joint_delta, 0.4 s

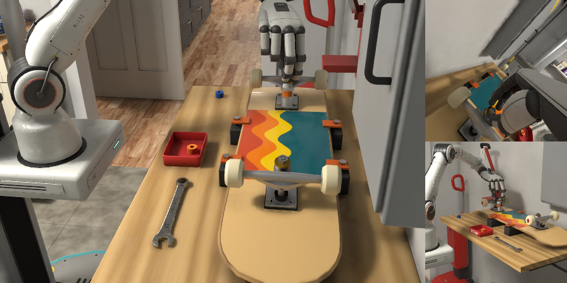R joints -36 36 71 -87 119 73, 643 194 141, 1 -26 -97, 28 -93 25, 17, tips 21 48 177, 34 86 178, 9 86 178, -14 57 94, -30 56 84. Torso joints 492. Base. Camera 647 -903 573, -16 85 -50, 99 16 -4

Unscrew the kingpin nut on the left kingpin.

R497452573536390499483t501514497i499493499m500492498r500500498l500500499
